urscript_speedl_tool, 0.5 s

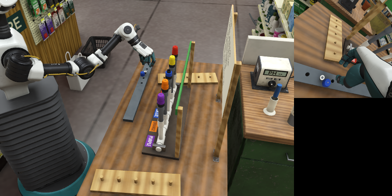R -27 798 1223, 1 100 0, 92 -1 -40, 30, tips 15 24 125, 24 70 125, 6 69 125, -10 41 66, -21 39 60. Base. Camera 906, -2 65 76, 100 3 0

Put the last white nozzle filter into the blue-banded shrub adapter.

speedl(in_tool([0.042, -0.041, 0.099, 0.00, -0.01, 0.00]), a=5)
rq_move(174)
set_thumb([0.000, 0.000, 0.000])
set_index([0.000, 0.000, 0.000])
set_middle([0.000, 0.000, 0.000])
set_ring([0.000, 0.000, 0.000])
set_little([0.000, 0.000, 0.000])
set_base([0.000, 0.000, 0.000])
